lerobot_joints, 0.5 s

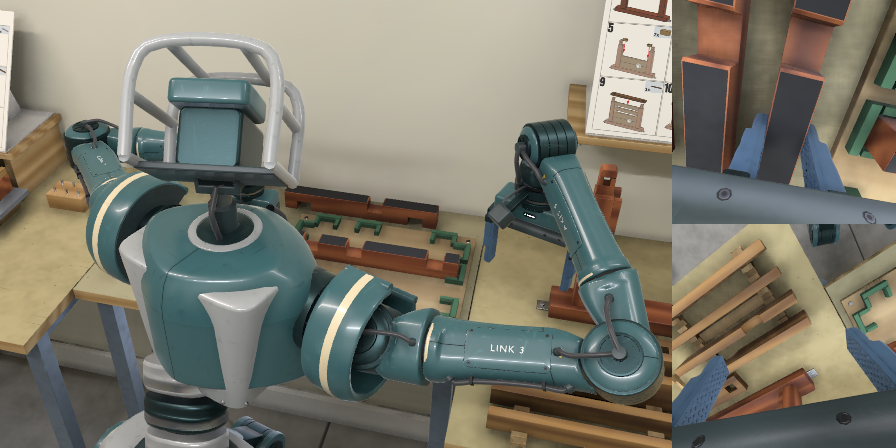R joints 134 75 -97 119 -61 115 -131, 310 -333 234, 0 0 -100, 0 100 0, 110. L joints 86 68 -88 131 -92 90 83, 334 249 19, -1 0 -100, 33 -94 -1, 30. Torso joints 257. Base. Camera -558 -625 948, 65 48 -58, 58 -81 -2
{"right_j1.pos": 133.7, "right_j2.pos": 75.4, "right_j3.pos": -96.6, "right_j4.pos": 118.8, "right_j5.pos": -61.5, "right_j6.pos": 115.1, "right_j7.pos": -130.8, "right_grip.pos": 100, "left_j1.pos": 85.6, "left_j2.pos": 67.7, "left_j3.pos": -87.9, "left_j4.pos": 131.4, "left_j5.pos": -92.1, "left_j6.pos": 89.9, "left_j7.pos": 82.9, "left_grip.pos": 28, "t1.pos": 257.0, "forward.pos": 0.0, "left.pos": 0.0, "turn_left.pos": 0.0}

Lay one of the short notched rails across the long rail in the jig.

{"right_j1.pos": 133.7, "right_j2.pos": 75.4, "right_j3.pos": -96.6, "right_j4.pos": 118.8, "right_j5.pos": -61.5, "right_j6.pos": 115.1, "right_j7.pos": -130.8, "right_grip.pos": 100, "left_j1.pos": 91.2, "left_j2.pos": 66.8, "left_j3.pos": -82.6, "left_j4.pos": 130.8, "left_j5.pos": -83.6, "left_j6.pos": 96.5, "left_j7.pos": 82.6, "left_grip.pos": 14, "t1.pos": 257.0, "forward.pos": -0.1, "left.pos": 0.0, "turn_left.pos": 0.0}
